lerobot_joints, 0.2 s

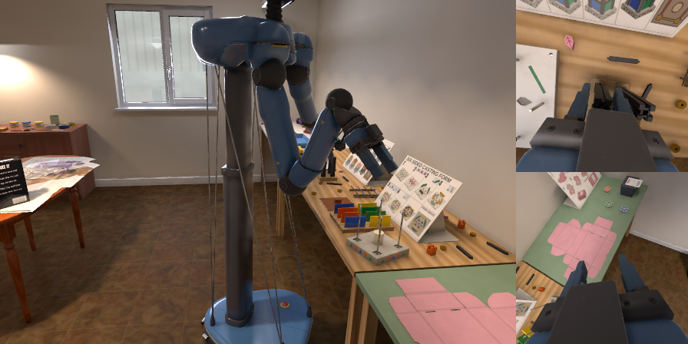R joints 30 15 143 0 -112 0, 463 -436 1257, 61 -35 -71, -50 -87 0, 60. L joints 84 41 37 19 -69 -68, 207 809 916, 32 13 -94, 37 -93 0, 44. Torso joints 815. Base. Camera 413 -1328 1523, -30 90 -31, 95 32 1
{"right_j1.pos": 30.0, "right_j2.pos": 14.6, "right_j3.pos": 142.5, "right_j4.pos": 0.1, "right_j5.pos": -112.3, "right_j6.pos": 0.2, "right_grip.pos": 64, "left_j1.pos": 84.4, "left_j2.pos": 40.9, "left_j3.pos": 36.8, "left_j4.pos": 19.0, "left_j5.pos": -69.3, "left_j6.pos": -67.8, "left_grip.pos": 47, "t1.pos": 815.4, "forward.pos": 0.0, "left.pos": 0.0, "turn_left.pos": 0.0}

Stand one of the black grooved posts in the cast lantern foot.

{"right_j1.pos": 30.0, "right_j2.pos": 14.6, "right_j3.pos": 142.5, "right_j4.pos": 0.1, "right_j5.pos": -112.3, "right_j6.pos": 0.2, "right_grip.pos": 64, "left_j1.pos": 84.2, "left_j2.pos": 41.3, "left_j3.pos": 36.0, "left_j4.pos": 18.6, "left_j5.pos": -69.1, "left_j6.pos": -67.6, "left_grip.pos": 13, "t1.pos": 815.4, "forward.pos": 0.0, "left.pos": 0.0, "turn_left.pos": 0.0}
